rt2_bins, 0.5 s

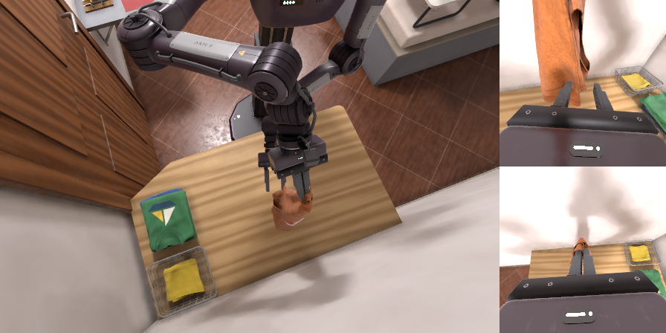R 652 -98 564, 67 15 -73, 22 -98 0, 3. L 584 -120 268, 94 -9 -34, -10 -100 -1, 41. Base. Camera 737 -238 1159, -26 5 -96, 14 99 1

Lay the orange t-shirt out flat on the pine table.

0 128 128 128 128 128 128 255 150 126 121 128 128 128 164 128 128 128
